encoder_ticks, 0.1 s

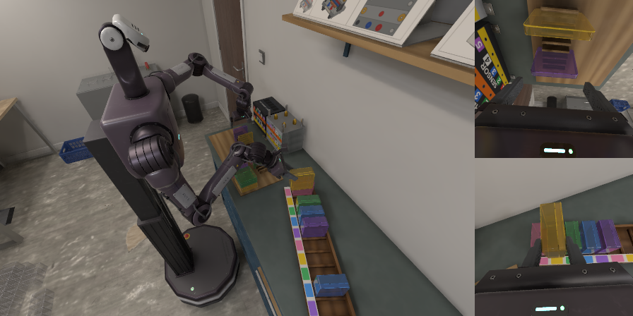R joints 8 2 -32 107 68 -61 -27, 565 -155 222, 71 -18 -68, -24 -97 2, 41. L joints 92 48 -122 84 -77 -13 44, 483 420 145, -5 40 -91, -99 -12 0, 110. Torso joints 901. Base. Camera 225 -732 943, 13 72 -68, 96 -27 -10
2143,2076,1679,3266,2822,1353,1746,41,3100,2598,661,3001,1177,1902,2551,110,901,0,0,2048

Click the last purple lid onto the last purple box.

2145,2062,1706,3238,2790,1348,1776,37,3083,2589,659,2989,1188,1895,2555,110,901,0,0,2048
